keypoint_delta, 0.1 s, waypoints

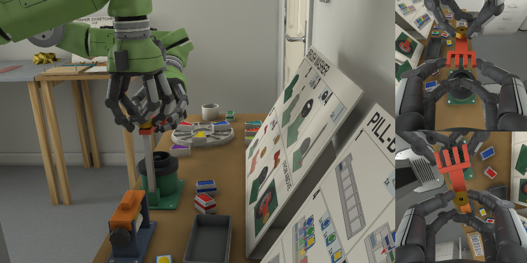R -111 219 666, 0 100 0, 94 0 -35, 17, tips 19 -16 144, 18 17 144, -18 -8 131, -18 -13 143. L -94 250 756, -13 49 -86, -99 1 15, 43, tips 18 29 147, 18 -30 146, -18 -7 140, -18 6 140. Base. Camera 1197, -2 34 94, 100 5 0

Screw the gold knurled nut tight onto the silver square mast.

R500500499512500494485501505t500505498i499492497m500498500r500506497 L500500500516500498487500503t500497500i500505499 B499500500
